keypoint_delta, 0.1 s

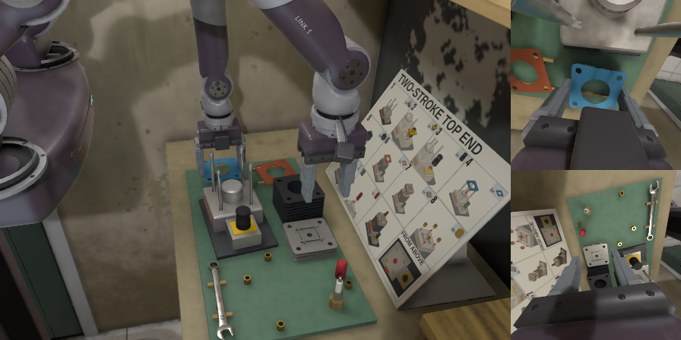R 119 458 586, 0 100 0, -98 0 -21, 55. L -82 620 880, 0 100 0, -98 0 -21, 86. Base. Camera 677, 0 58 81, 100 0 0

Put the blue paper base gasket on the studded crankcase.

R500500500 L500455498505499502496499500 B500500500
